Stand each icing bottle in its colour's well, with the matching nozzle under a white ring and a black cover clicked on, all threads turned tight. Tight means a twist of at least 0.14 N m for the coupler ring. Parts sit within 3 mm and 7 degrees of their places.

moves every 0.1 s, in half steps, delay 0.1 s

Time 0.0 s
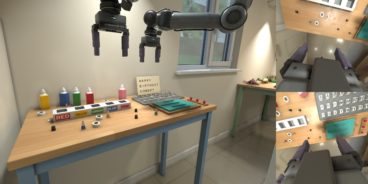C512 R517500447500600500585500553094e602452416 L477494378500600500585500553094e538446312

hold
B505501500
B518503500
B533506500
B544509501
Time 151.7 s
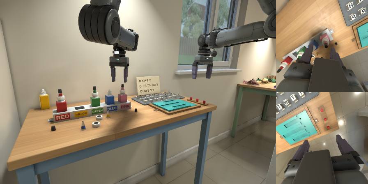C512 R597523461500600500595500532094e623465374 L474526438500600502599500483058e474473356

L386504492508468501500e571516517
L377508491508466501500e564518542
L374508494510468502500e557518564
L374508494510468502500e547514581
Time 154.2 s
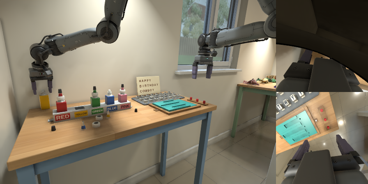C512 R597522461500600500595500532094e623465374 L372544431480596522574500567058e466464418

L501530501
L500514500
hold
hold
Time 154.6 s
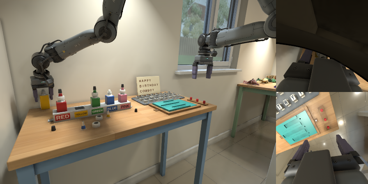C512 R597522461500600500595500532094e623465374 L373552431480596522574500567058e464464417

hold
L500500500500500500479
hold
hold
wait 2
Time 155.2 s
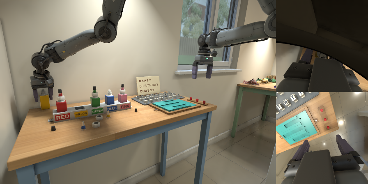C512 R597523461500600500595500532094e623465374 L372552431480595522574500567049e464464417

hold
L501496501500502500500
L510482502500510500492
L524464503496522498500
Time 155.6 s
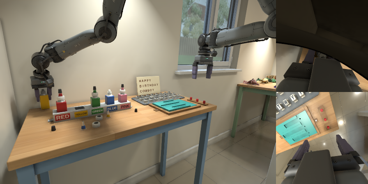C512 R597523461500600500595500532094e623465374 L373552431480595522575500566043e464464417

L552450502485540492500
L579446502477556486500e537536446
L589450504472560487500e526538424
L586454504471560488500e508536400
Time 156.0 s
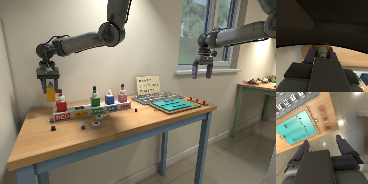C512 R597522461500600500595500532094e623465374 L386541432493599514593501538043e472469411

L589458504478562493500e510532387
L599456506492566497500
L605454514512570495500
L601452518529568490500
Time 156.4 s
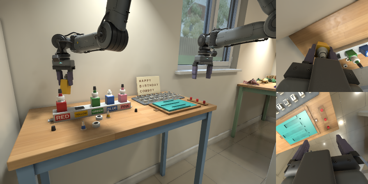C512 R597523461500600500595500532094e623465374 L407530434500600504599500489043e477477388

L587454517533560489500
L573462513528550489500
L555472508519538491500
L537480505509524495500e514500495
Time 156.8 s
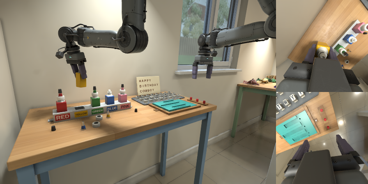C512 R597522461500600500595500532094e624465374 L425521437514596524586500449043e495478388

L521490503500514497500e501500486
L507496499e499500493
hold
hold
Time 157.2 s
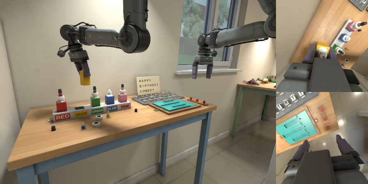C512 R597523461500600500595500532094e623465374 L429519437518596524581500441043e497478386

hold
B496500503
B486498513
B472496527
B459493539
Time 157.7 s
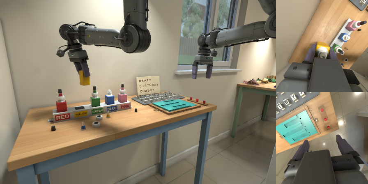C512 R597522460500600500594500533094e625465373 L429519434517596524582500442043e498478383

B449491547
B445491550
B445492550
B450493546
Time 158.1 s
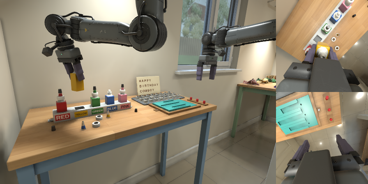C512 R598523446500600500589500546094e637465364 L436519397514596526589500454043e510478357

B460494538
B473496526
B487498513
hold
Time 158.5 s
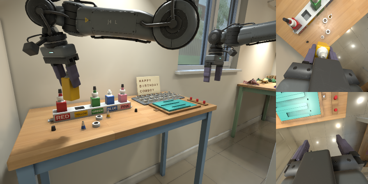C512 R600523433500600500583500556094e648465358 L445520365511596528594500465043e524478335

hold
hold
hold
hold
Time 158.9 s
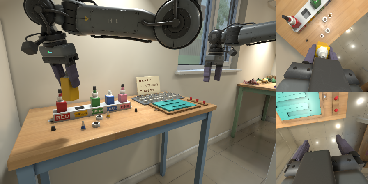C512 R599522434500600500582500557094e648465357 L444519365510596527594500466043e524478335

hold
L491510528500512500500
L483524557500524500500
L474532585501534502500
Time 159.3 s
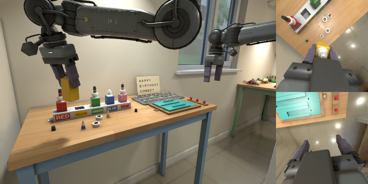C512 R599523433500600500582500557094e648465357 L444521367512596527593499462043e523478336

L470540601501542502500
L469544608500546500500
L469542606500546500500
L471540596501542502500
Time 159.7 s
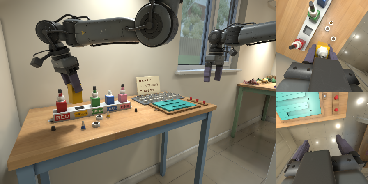C512 R599522433500600500582500557094e649465357 L438530388520596522577499436043e511475348

L474536581501534502500
L482532560501526502500
L487524537501518502500
L494516516
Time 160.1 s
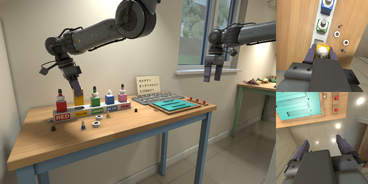C512 R599522434500600500582500557094e649465357 L433538406524596516556499417043e499468359

L498508505
L500504500502500499500
hold
L500498500500500500500
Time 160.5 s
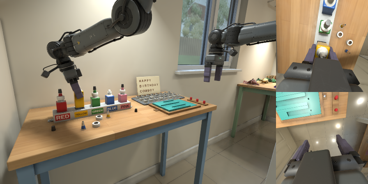C512 R599523433500600500582500557094e649465357 L432541408525596516553500415043e496467361

hold
L500502500
L498512501
L499522503
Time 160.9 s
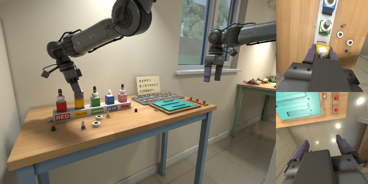C512 R599523433500600500582500557094e648465357 L432541408525596516553500415043e496467361

L501528502
L500532500
L499530498
L499524498
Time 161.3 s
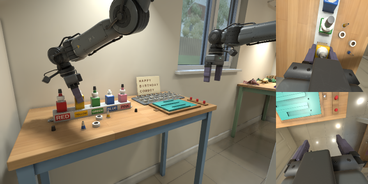C512 R599522433500600500582500557094e648465357 L432547409525595516553500415043e494465362

L498514501
L498506501
hold
L499500498
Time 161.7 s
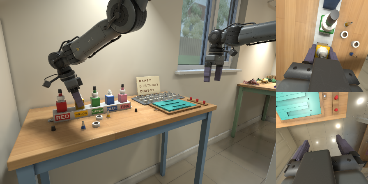C512 R599522433500600500582500557094e648465357 L432551409525596516553500415043e493464362

hold
hold
L500500500498500501511
hold
hold
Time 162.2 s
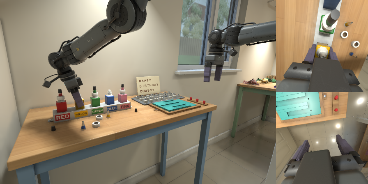C512 R599523433500600500582500557094e648465357 L432551409525596516553500416043e493464362

hold
hold
hold
L501486497500502500500
L501458497497504504500
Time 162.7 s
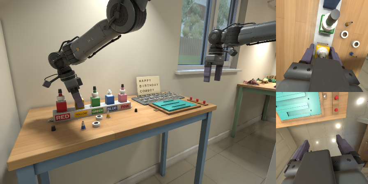C512 R599523433500600500582500557094e648465357 L432551409525596515553500415054e493464362

L507428497495506507500
L521404497494510510500
L544406495494512512500
L572428492494512512500e547534440
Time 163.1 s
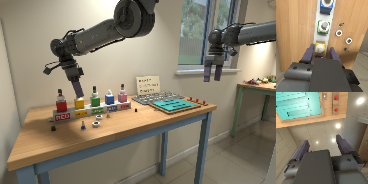C512 R599522433500600500582500557094e648465357 L434536408520597511549500413054e500469357

L595464490494512510500
L608498489494514510500
L600536487494514512500
L582570490494512512500
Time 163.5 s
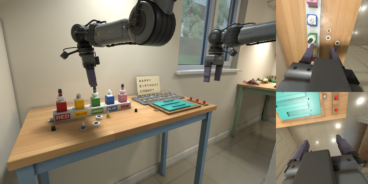C512 R599523433500600500582500557094e648465357 L453527406512599505541500409054e511476343

L556586493494512512500
L531590494496510511500
L512578497497508508500
L504556498498506505500
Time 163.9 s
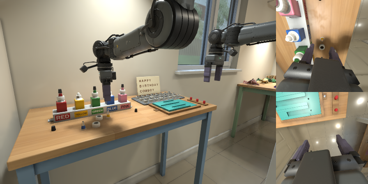C512 R599522433500600500582500557094e649465357 L466544404503600500532499405054e520478335

L500534500500504504500
L500518500
hold
hold
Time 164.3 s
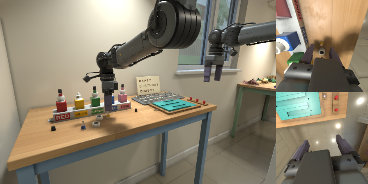C512 R599522433500600500582500557094e649465357 L467553404500600499529500404054e521478336

hold
L500500500
hold
L500516500500500500481
L499542503
L499550503e505496529
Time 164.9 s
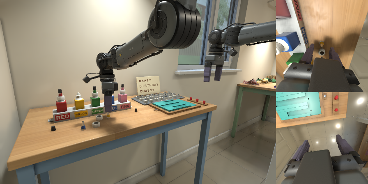C512 R599523433500600500582500557094e648465357 L466555404500600500529500404054e522478337

L500540500
L502526499
hold
hold
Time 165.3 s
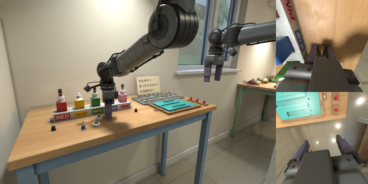C512 R599522433500600500582500557094e649465357 L467564404500600500529500404035e522477342

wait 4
L500500500500500500478
hold
hold
hold
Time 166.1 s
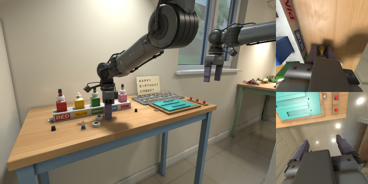C512 R599522433500600500582500557094e648465357 L466564404500600500529500404031e522477342

hold
hold
L498486501500498500496
L498462501500494500500
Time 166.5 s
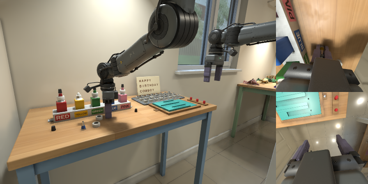C512 R599523433500600500582500557094e648465357 L467564404500600500530500404016e522477342

L491436500500474500500
L479416503500444500500
L459412506500424500500
L434420510500418500500
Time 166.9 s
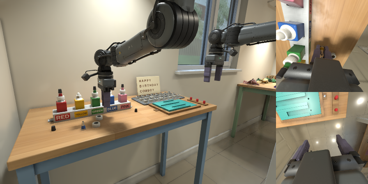C512 R599523433500600500582500557094e648465357 L463548404499600500557500418016e521478339

L417434511499416498500
L406452512499418498500
L408466511500426500500e435472560
L420472509500436500500
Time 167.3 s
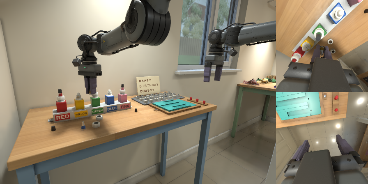C512 R599523433500600500582500557094e648465357 L444535407500600500595500467016e507475346

L437484508498448501500
L455498504498464501500
L477504502501480502500
L492506502
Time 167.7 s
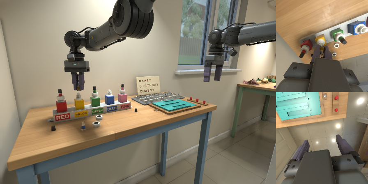C512 R599522433500600500582500557094e648465357 L432532408500600500600500502016e497469357

hold
L500502500500500500500
hold
L500500500
hold
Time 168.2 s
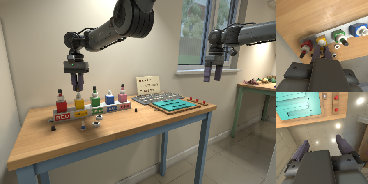C512 R599523433500600500582500557094e648465357 L431533408500600500600500504016e497469358

hold
L500516500
L500530500
L500524500
L500510500
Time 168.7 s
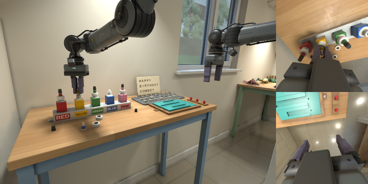C512 R599522433500600500582500557094e648465357 L431537408500600500600500504016e498468359

hold
hold
L500502500500500500529
hold
hold
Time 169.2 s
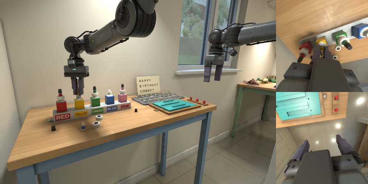C512 R599522433500600500582500557094e648465357 L431538408500600500600500504016e499468360

hold
hold
hold
hold
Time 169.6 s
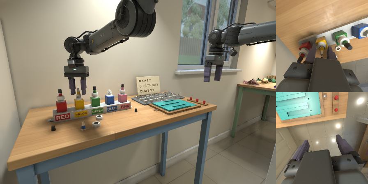C512 R599523433500600500582500557094e648465357 L431538408500600500600500504045e499468360

hold
hold
Le499504489
Le501510475
Le501512469
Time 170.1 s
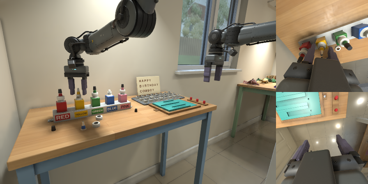C512 R599522434500600500582500557094e648465357 L431538408500600500600500504045e499468359

Le502512472
Le501510475
Le500508478
hold
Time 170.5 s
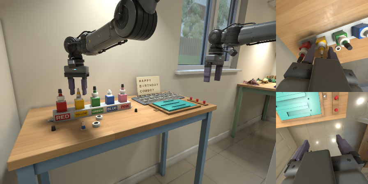C512 R599522433500600500582500557094e648465357 L431538408500600500600500504045e499471353

Le499504485
hold
Le495504485
hold
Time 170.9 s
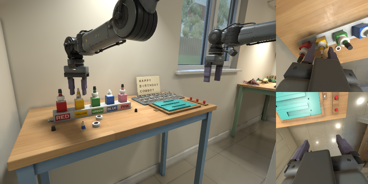C512 R599523433500600500582500557094e648465357 L431538408500600500600500504045e499472350

Le491500491
L501494502
L499472498
L502448499500496500500
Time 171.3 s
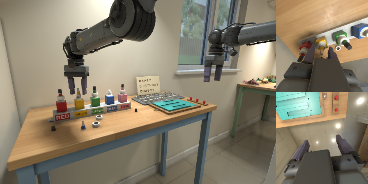C512 R599523433500600500582500557094e648465357 L431537408500600500600500504045e497472347

L509442496500478500500
L519448493499456498500
L532474489499430498500
L540500487500410500500
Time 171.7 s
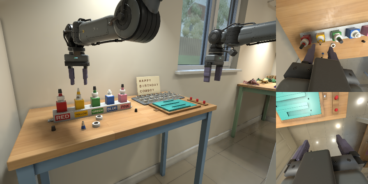C512 R599523433500600500582500557094e648465357 L434525407500600500596500528045e500473346

L545522483500400500500
L543534484500396500500
L544544486500396500500
L546550485500396500500
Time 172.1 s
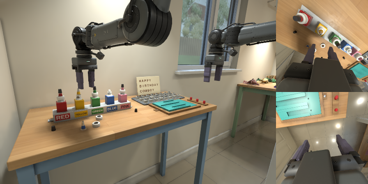C512 R599523433500600500582500557094e648465357 L444530404500600500548500588045e506476341

L545558483500396500500
L543564484500398500500e541506498
L536570487500412500500
L528570489500430500500
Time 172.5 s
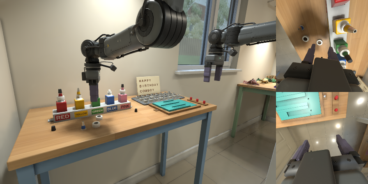C512 R599523433500600500582500557094e649465357 L454544400500600500472500596045e514477339

L518558496500458500500
L508544498500482500500
L502526499
L500510500
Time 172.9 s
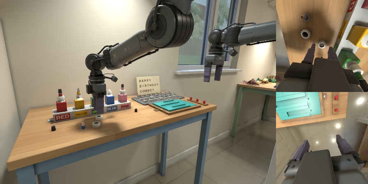C512 R599522433500600500582500557094e649465357 L457556399500600500446500584045e521477345

hold
hold
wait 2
L499520498
L499538498
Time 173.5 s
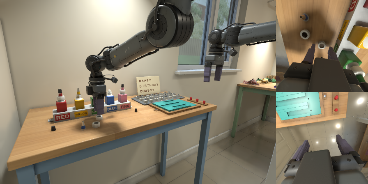C512 R599523433500600500582500557094e648465357 L457556399500600500447500585045e521477345

L500534500
L500524500
hold
hold
